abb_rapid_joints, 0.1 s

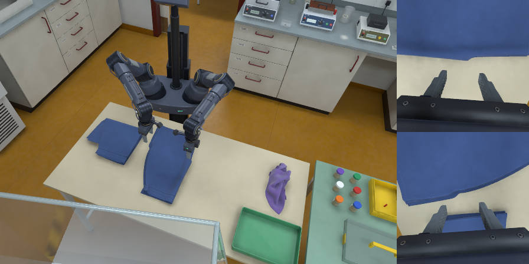R joints -6 43 22 82 -35 71 -36, 518 -75 150, 0 0 -100, 97 -25 0, 60. L joints 10 49 32 69 -45 78 -76, 582 180 134, -1 1 -100, -97 25 1, 60. Torso joints 483. Base. Camera 1479 257 1410, -63 -3 -77, -10 99 5
T_ROB_R: MoveAbsJ [-6.2,42.6,22.2,81.7,-35.5,70.8,-35.9], vmax, fine, tool0;
T_ROB_R: g_MoveTo 60.4;
T_ROB_L: MoveAbsJ [10.3,49.1,32.4,69.1,-45.0,77.7,-76.4], vmax, fine, tool0;
T_ROB_L: g_MoveTo 59.7;
Set_torso [483.3];
Set_base [0.0,0.0,0.0];

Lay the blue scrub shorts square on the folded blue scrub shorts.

T_ROB_R: MoveAbsJ [-6.8,45.2,21.4,82.3,-36.6,67.8,-34.4], vmax, fine, tool0;
T_ROB_L: MoveAbsJ [11.5,50.8,32.2,71.1,-46.5,74.4,-75.2], vmax, fine, tool0;
Set_torso [484.3];
Set_base [0.0,-0.1,0.0];
